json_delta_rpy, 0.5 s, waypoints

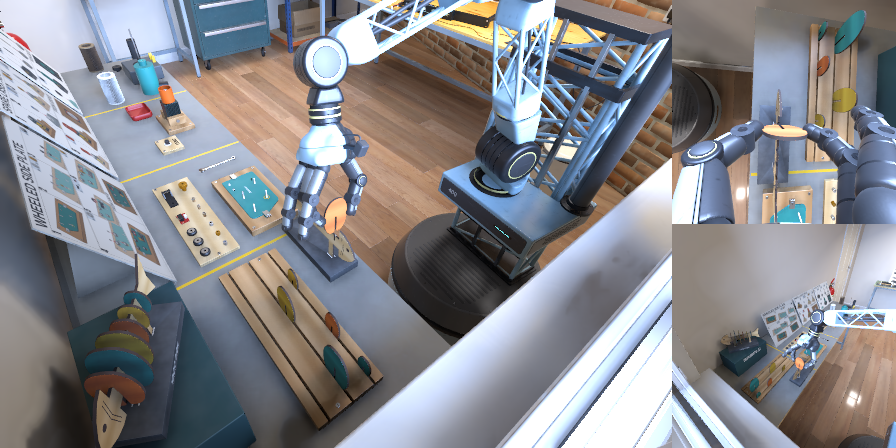R 693 57 926, 10 38 -92, 98 10 14, 52, tips 0 -39 176, 30 96 176, 0 36 178, -30 95 176. Camera 985 522 1439, -38 -60 -71, -86 52 2

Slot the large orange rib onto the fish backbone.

{"arm": {"position": {"x": 0.5, "y": 1.5, "z": -5.4}, "grip": 0.25, "thumb": {"thumb_x": 0.0, "thumb_y": 20.6, "thumb_z": -4.9}, "index": {"index_x": 0.0, "index_y": -0.1, "index_z": 0.1}, "middle": {"middle_x": 0.0, "middle_y": -29.9, "middle_z": -8.5}, "ring": {"ring_x": 0.0, "ring_y": -0.2, "ring_z": 0.1}}}
